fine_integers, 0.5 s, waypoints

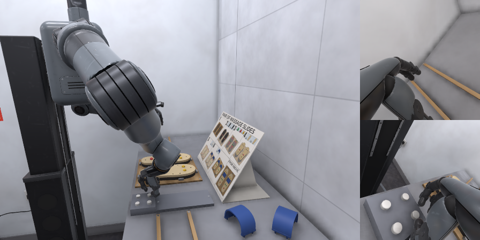R 237 -127 37, -1 3 -100, -37 93 3, 12, tips 17 26 108, 26 66 109, 6 44 75, -13 40 67. L 359 401 159, -1 0 -100, -47 -88 0, 96, tips 16 13 122, 29 -106 123, 6 -107 125, -13 -40 67. Base. Camera 174 -812 479, 26 94 -23, 96 -27 -3
23682,-12677,3729,5932,-30838,-533,1244,1741,2627,10763,2575,6650,10872,560,4394,7500,-1310,4024,6677,35935,40056,15864,30448,-7686,-207,9600,1643,1334,12165,2912,-10641,12283,560,-10691,12452,-1312,-4037,6664,0,0,0

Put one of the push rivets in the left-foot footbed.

23618,-12751,2197,5924,-30835,-530,1215,1735,2682,10682,2557,6659,10867,560,4394,7579,-1312,4039,6741,35924,40064,15865,30448,-7683,-207,9600,1648,1344,12197,2968,-10719,12306,560,-10706,12450,-1331,-4035,6675,-5,-5,-3
